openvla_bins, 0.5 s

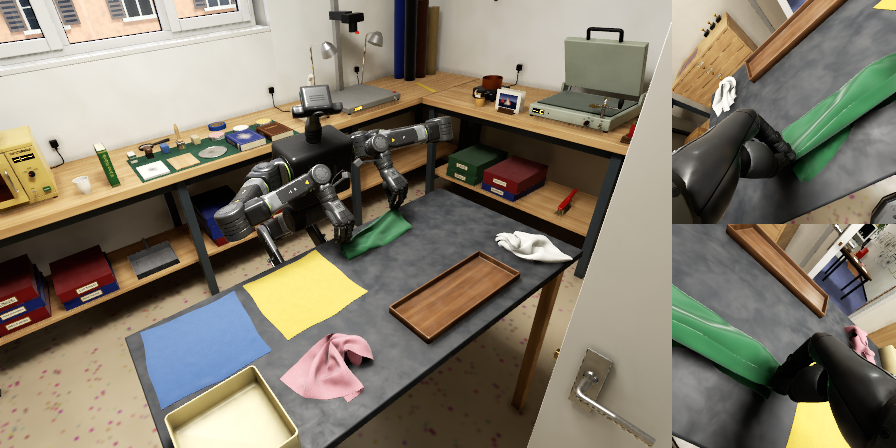R 33 45 1337, 7 84 54, 62 39 -68, 0, tips 14 45 124, 22 48 125, 4 53 126, -13 47 122, -28 49 110. L 205 -69 1460, 6 82 57, -60 -43 68, 0, tips 13 -48 123, 21 -47 124, 6 -52 127, -13 -47 122, -28 -49 109. Base. Camera 823, -8 -84 -54

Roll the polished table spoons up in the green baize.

125 135 141 128 126 127 0 128 128 128 128 128 128 128 128 128 128 128 128 128 128 128 123 139 147 130 127 128 0 128 128 128 128 128 128 128 128 128 128 128 128 128 128 128 128 128 128
